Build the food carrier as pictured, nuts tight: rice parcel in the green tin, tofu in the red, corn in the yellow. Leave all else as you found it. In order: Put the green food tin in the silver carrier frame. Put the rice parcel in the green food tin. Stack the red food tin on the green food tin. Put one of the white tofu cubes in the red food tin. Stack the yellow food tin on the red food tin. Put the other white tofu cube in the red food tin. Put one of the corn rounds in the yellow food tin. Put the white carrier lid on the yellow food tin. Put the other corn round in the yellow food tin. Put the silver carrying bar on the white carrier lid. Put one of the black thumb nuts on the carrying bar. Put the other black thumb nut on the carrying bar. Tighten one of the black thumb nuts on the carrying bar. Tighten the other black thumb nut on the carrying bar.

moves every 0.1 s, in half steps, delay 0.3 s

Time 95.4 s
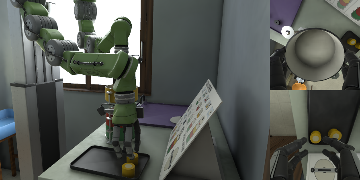C511 R500574398507600495527503596038t518473647i518527647m482527647r482473647e436502450 L490541472500600500523500403126t518574645i518426645m482426645r482574646e453494538

L499508501i502522506m502522506r502480506
L497506503t499483505i502522506m502522506r502481505
L498502504i502522506m502521506r502481505
Li502521506m502521506r502481505
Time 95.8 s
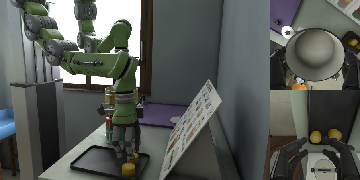C511 R500574398507600495527503596038t518473647i518527647m482527647r482473647e436502450 L490543472500600500523500403126t518574645i518426645m482426645r482574646e453495539

Li502521506m502521506r502481505
Li502522506m502522506r502482505
R498502504500512500500 Li502522506m502522506r502482505
R498508504501528499500 Li502522506m502522506r502482505
R500512503503544497500 Li502522506m502522506r502482505
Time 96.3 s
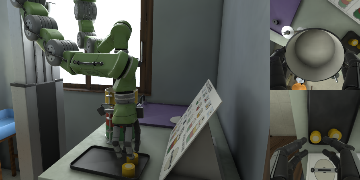C511 R500574398507600495527503596038t518473647i518527647m482527647r482473647e436502450 L490544472500600500523500403126t518574646i518426645m482426645r482573646e453496539

R499514501503552497500 Li502522506m502522506r502482505
R499514501503556497500 Li501522506m502522506r501482505
R498516504503556497500 Li501522506m501522506r501482505
R498516504502554496500 L500508503i501522506m501522506r501482505
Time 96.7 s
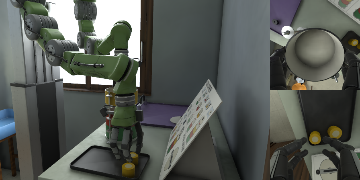C511 R500576398506600495548501588038t518473647i518527647m482527647r482473647e436502450 L490544472500600500523500403126t518574646i518426645m482426645r482574646e453496539

R497516506503552497500 L500522503i501522506m501522506r501482505
R499520501503540497500 L498532504i501522506m501522506r501482505
R499530501501524499500 L500532503i501522506m501522506r501482505
R497534503499512499500 L499530501i501522506m501522506r501482505
